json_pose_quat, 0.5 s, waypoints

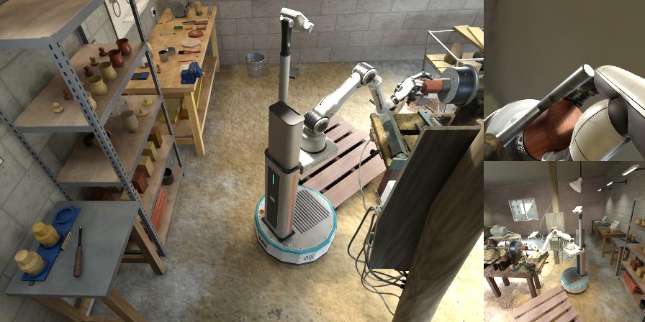R 845 -156 314, 80 -61 2, 19 28 94, 80, tips 22 11 176, 34 113 178, 9 113 178, -14 61 79, -31 59 72. Base. Camera -962 -908 1387, 34 60 -72, 84 -55 -5
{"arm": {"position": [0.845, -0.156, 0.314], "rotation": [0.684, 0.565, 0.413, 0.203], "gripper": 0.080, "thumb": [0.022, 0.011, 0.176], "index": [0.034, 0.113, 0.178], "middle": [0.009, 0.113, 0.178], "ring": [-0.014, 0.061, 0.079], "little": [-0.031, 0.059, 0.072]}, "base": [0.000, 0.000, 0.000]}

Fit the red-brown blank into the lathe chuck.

{"arm": {"rotation": [0.686, 0.564, 0.411, 0.205], "gripper": 0.084, "thumb": [0.021, 0.009, 0.176], "index": [0.034, 0.115, 0.178], "middle": [0.009, 0.115, 0.178], "ring": [-0.013, 0.061, 0.079], "little": [-0.032, 0.059, 0.072]}, "base": [0.000, 0.000, 0.001]}
